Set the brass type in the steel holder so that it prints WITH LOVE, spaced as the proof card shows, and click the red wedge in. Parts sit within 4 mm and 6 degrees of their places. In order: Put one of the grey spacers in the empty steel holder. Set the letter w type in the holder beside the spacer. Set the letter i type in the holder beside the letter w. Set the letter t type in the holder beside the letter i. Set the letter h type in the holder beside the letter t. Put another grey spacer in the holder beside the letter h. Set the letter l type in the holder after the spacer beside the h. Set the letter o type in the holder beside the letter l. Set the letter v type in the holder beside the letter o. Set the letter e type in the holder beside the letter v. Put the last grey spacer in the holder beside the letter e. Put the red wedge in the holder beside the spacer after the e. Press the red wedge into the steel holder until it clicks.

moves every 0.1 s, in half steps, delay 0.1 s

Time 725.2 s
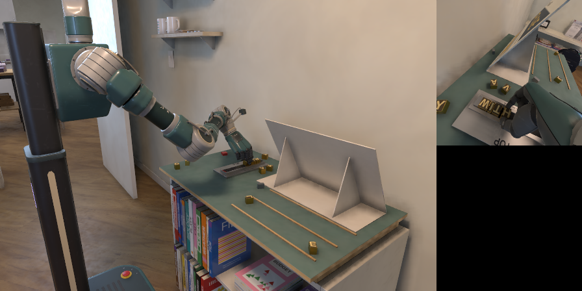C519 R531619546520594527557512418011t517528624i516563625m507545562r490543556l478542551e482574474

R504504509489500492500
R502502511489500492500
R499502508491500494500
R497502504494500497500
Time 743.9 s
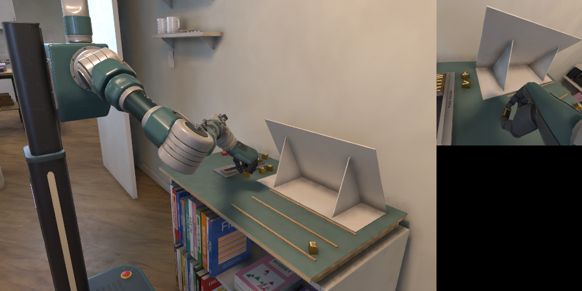C519 R526609499506595531598500480011t515528624i516564625m506544565r490541557l478540552e482553404

R492496596500552500500
R492496598500552500500
R492498600500552498500
R493498602500550498500
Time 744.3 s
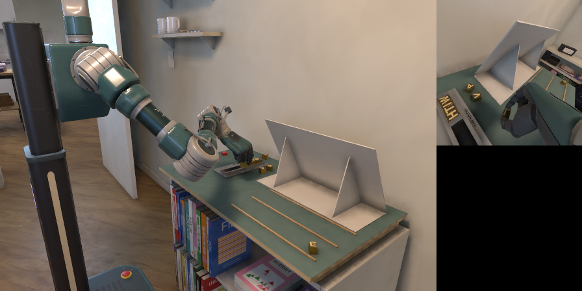C519 R525608519517595527583501444011t515528624i515564625m506545563r490542556l478541551e485572434

R492502600500546500500e490512653
R493506594500538500500
R495514572500528498500
R495524540500518500500
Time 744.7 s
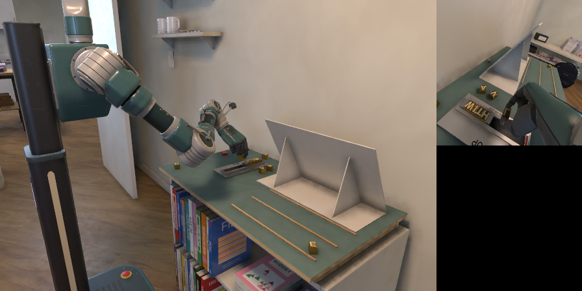C519 R524609540525595520562500422011t515528624i515564625m506545563r490542556l478541551e483576467

R498524512500510500500
hold
R498502500
hold
